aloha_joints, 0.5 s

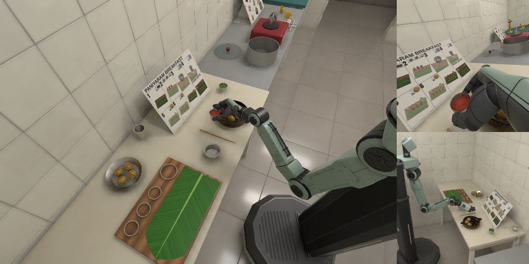R joints 54 7 115 6 -62 59, 495 -456 118, 79 -6 -62, -7 -100 0, 29, tips 20 22 149, 19 88 150, 8 53 76, -14 51 67. Torso joints 580. Base. Camera 536 288 950, 5 -60 -80, -100 -2 -4
[0.944, 0.117, 2.013, 0.109, -1.078, 1.023, 0.25, 0.020, 0.022, 0.149, 0.019, 0.088, 0.150, 0.008, 0.053, 0.076, -0.014, 0.051, 0.067, 0.580, 0.000, 0.000, 0.000]

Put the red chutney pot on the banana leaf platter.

[0.663, 0.069, 2.080, -0.105, -1.099, 1.231, 0.12, 0.021, 0.036, 0.147, 0.021, 0.075, 0.148, 0.008, 0.053, 0.077, -0.014, 0.051, 0.067, 0.580, 0.000, 0.000, 0.000]
